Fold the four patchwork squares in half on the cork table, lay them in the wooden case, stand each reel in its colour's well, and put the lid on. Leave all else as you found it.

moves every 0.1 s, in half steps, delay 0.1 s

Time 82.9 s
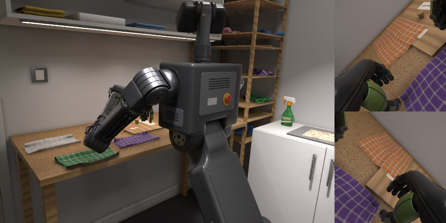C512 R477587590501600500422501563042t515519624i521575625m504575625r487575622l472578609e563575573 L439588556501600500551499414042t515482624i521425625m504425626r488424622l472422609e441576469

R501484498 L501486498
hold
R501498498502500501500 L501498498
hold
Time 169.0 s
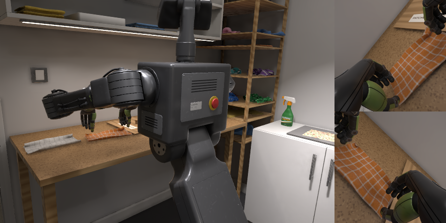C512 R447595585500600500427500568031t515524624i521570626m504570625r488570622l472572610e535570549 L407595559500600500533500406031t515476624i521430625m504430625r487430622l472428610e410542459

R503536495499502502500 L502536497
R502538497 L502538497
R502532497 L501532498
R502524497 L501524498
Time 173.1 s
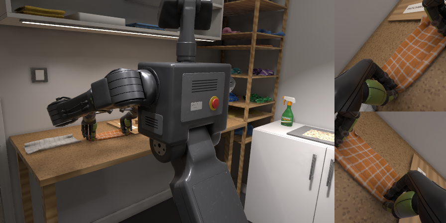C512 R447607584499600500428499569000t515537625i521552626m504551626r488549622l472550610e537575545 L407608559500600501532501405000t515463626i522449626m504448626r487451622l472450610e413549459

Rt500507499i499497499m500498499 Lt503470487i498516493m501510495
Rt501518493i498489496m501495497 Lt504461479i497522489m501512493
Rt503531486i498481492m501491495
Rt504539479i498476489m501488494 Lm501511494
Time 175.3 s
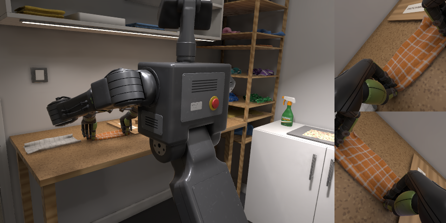C512 R447606584500600500428500569000t516540625i521552626m502547624r488547622l472549610e536575545 L407607559500600500532500405000t516460625i521448626m505451625r488453622l472451610e413548459

R500448504 L499442502
R501448506 L500442500500498500500
R500448507500496500500 L500444500498496499500
R499450509 L502444501500496500500
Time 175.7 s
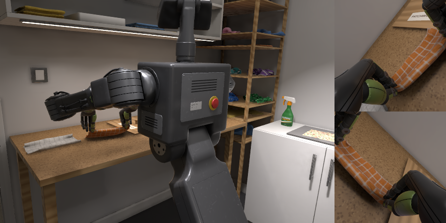C512 R446596585500600500428500569000t516540625i521552626m502547624r488547622l472549610e534571548 L407595560500600500532500405000t516460625i521448626m505451625r488453622l472451610e411543460

R500452507501496498500 L506444502500496500500
R500452507500494500500 L507446500500494500500e498472511
R503450507500494500500 L514446500500492500500e499472509
R506450509500494500500 L523450498500492500500e501476510
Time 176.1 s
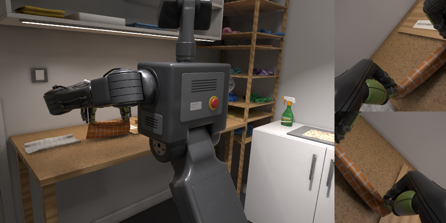C512 R446586587501600500425500566000t516541625i521552626m502547624r488547622l472549610e532566551 L407584561500600499536499407000t516460625i521448626m505451625r488453622l472451610e410537461

R512452507500492500500 L531454496501490503500e502482508
R518456509502490501500 L538460496501488503500e504482512
R525458509502486501500 L544464494502488501500
R530460509501484503500 L545466496502488501500
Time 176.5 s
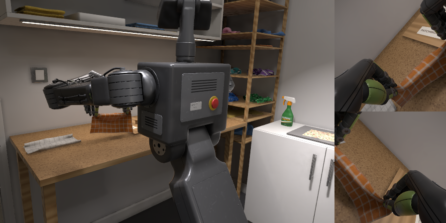C512 R448576589501600501421500562000t516541625i521552626m502547624r488547622l472549610e532562554 L413574560499600500544500410000t516460625i521448626m505451625r488453622l472451610e410533462

R531462510501486503500 L546468494502486501500
R531462510502486501500 L546468494502486501500
R532462509503484502500 L545468493502488501500
R532464509503484502500 L544466494501488503500
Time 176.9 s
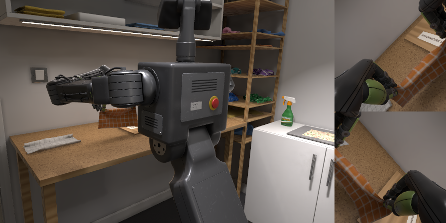C512 R454567592499600502415498552000t516541625i521552626m502547624r488547622l472549610e537559558 L423567559498600501553502415000t516460625i521448626m505451625r488453622l472451610e411530465

R532464509502486501500 L546466494501486503500
R531464508502488501500 L543470492502486501500
R525470506501490503500 L532476494502490501500
R517480503500492500500 L522482495500494500500
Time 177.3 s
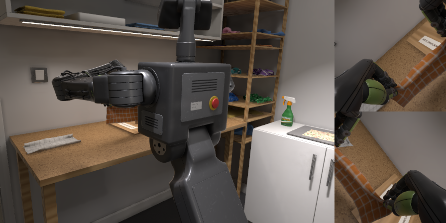C512 R461560595497600503409496542000t516541625i521552626m502547624r488547622l472549610e542556561 L433560559496600502561504421000t516460625i521448626m505451625r488453622l472451610e415527470

R507490500 L512490496
R501496498500498500500
hold
hold
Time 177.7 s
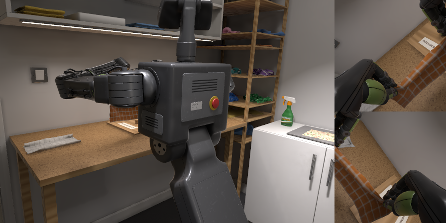C512 R463557595497600503408496539000t516541625i521552626m502547624r488547622l472549610e543555562 L436558558496600502563504423000t516460625i521448626m505451625r488453622l472451610e416526472

hold
hold
hold
L499498494
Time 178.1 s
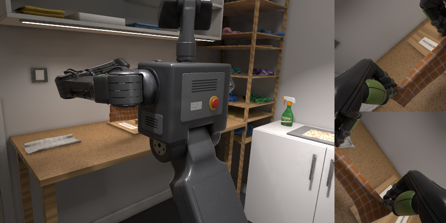C512 R463557596497600503408496538000t516541625i521552626m502547624r488547622l472549610e543555562 L436558558496600502563504422000t516460625i521448626m505451625r488453622l472451610e416526472

hold
hold
hold
B500498500
B500494500
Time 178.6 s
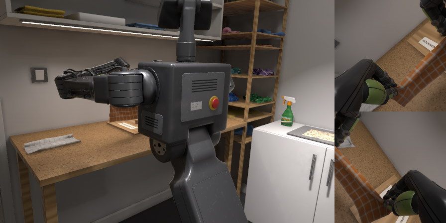C512 R463558596497600503408496539000t516541625i521552626m502547624r488547622l472549610e543555562 L436558558496600502563504422000t516460625i521448626m505451625r488453622l472451610e416526471

B500487500
B500481500
B500474500
B499468500
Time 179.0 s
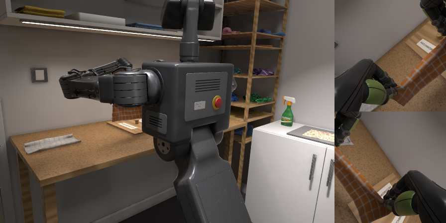C512 R468557599497600503408496538000t516541625i521552626m502547624r488547622l472549610e547555565 L440558562496600502563504422000t516460625i521448626m505451625r488453622l472451610e420526475

B499463500
B500458499
B500453499
B499449500
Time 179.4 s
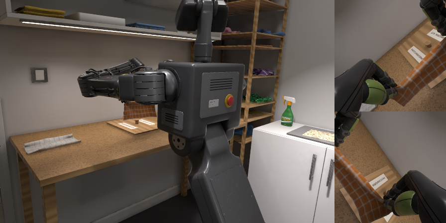C512 R481557611497600503408496539000t516541625i521552626m502547624r488547622l472549610e559555575 L453558573496600502563504422000t516460625i521448626m505451625r488453622l472451610e432526485

B499446500
B500443500
B500441499
B499439499
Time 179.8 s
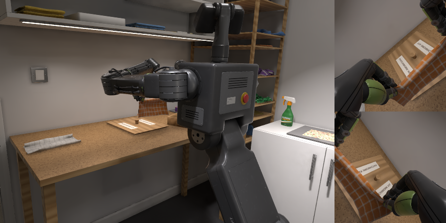C512 R500557627497600503408496539000t516541625i521552626m502547624r488547622l472549610e578555591 L472558589496600502563504422000t516460625i521448626m505451625r488453622l472451610e450526501

B499439500
R500496496 B499438500
B499439499
B499441499
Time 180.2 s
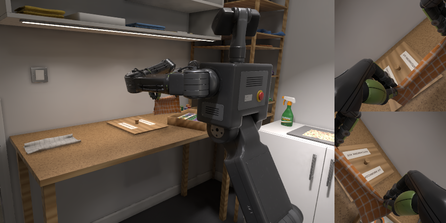C512 R522557645497600503408496539000t516541625i521552626m502547624r488547622l472549610e598555608 L494558607496600502563504422000t516460625i521448626m505451625r488453622l472451610e471526518

B500443500
L496498495 B500445500
B500450500
B499453500
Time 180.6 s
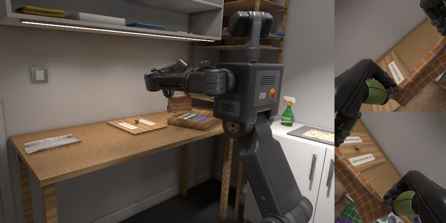C512 R541558661497600503408496539000t516541625i521552626m502547624r488547622l472549610e618555625 L513558624496600502563504422000t516460625i521448626m505451625r488453622l472451610e490526535

B499458500
B499463500
B500468499
B500473500
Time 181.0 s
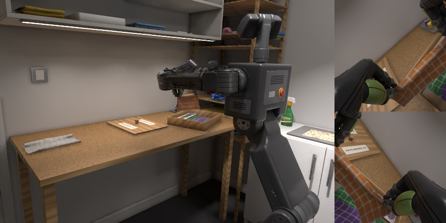C512 R555557672497600503408496539000t516541625i521552626m502547624r488547622l472549610e633555637 L527558635496600502563504422000t516460625i521448626m505451625r488453622l472451610e505526547

B500480500
B500486500
B500493500
hold
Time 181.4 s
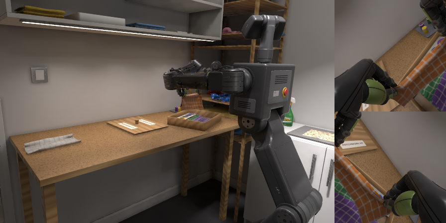C512 R561558678497600503408496539000t516541625i521552626m502547624r488547622l472549610e640555643 L533558641496600502563504422000t516460625i521448626m505451625r488453622l472451610e512526553

hold
hold
hold
hold
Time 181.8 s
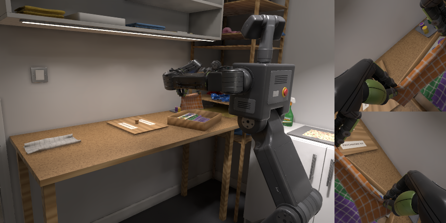C512 R560557677497600503408496539000t516541625i521552626m502547624r488547622l472549610e640555643 L532558640496600502563504422000t516460625i521448626m505451625r488453622l472451610e512526554

hold
hold
hold
hold
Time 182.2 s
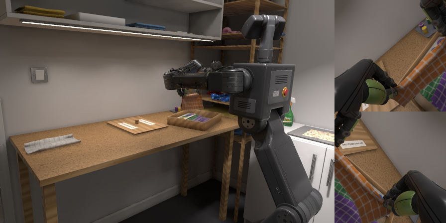C512 R561557678497600503408496539000t516541625i521552626m502547624r488547622l472549610e640555644 L533558641496600502563504422000t516460625i521448626m505451625r488453622l472451610e513526554

R497498505500498500500 L498498506500498500500
R494498517502496501500 L499500516502496501500
R491500530501494503500 L500500526503492502500
R489500536501492503500 L499500535503490502500
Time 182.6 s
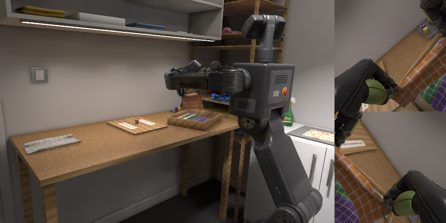C512 R560558681496600503407495537000t516541625i521552626m502547624r488547622l472549610e640554644 L532558643495600503564505424000t516460625i521448626m505451625r488453622l472451610e514525555

R488500537502492504500 L498500537502490504500
R488500537502492504500 L499502535502492504500
R486500536503492502500 L499508532503492502500
R486504534503492502500 L496516526503492502500
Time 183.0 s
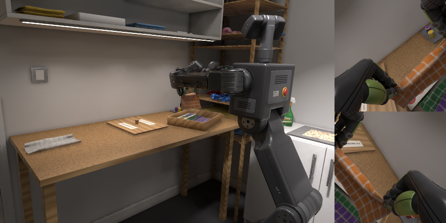C512 R557558690494600504405493531000t516541625i521552626m502547624r488547622l472549610e637550645 L532559652493600504569507428000t516460625i521448626m505451625r488453622l472451610e520525562

R488516526502494504500 L495526516502496504500
R491528518502498504500 L496534507504498505500
R493536507502500504500 L494536501
R494538501504500505500 L495538497503500502500
